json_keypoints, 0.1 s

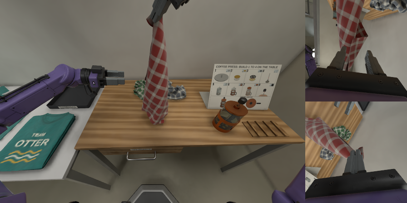R 520 -11 1372, 60 37 -71, 39 64 66, 2. L 540 143 1149, 24 -96 -18, 97 24 -1, 52. Base. Head 0 45. Camera 131 0 1404, 71 0 -71, 0 -100 0
{"right": {"points": [447.6, -55.0, 1457.0, 515.4, -17.9, 1364.5, 523.9, -3.9, 1378.9]}, "left": {"points": [511.7, 257.6, 1170.5, 574.9, 151.5, 1149.2, 505.3, 134.3, 1149.5]}, "base": [0.0, 0.0, 0.000], "head": [0.001, 0.787]}

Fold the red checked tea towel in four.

{"right": {"points": [447.5, -55.0, 1457.1, 515.4, -17.8, 1364.8, 523.7, -4.0, 1378.9]}, "head": [0.003, 0.786]}
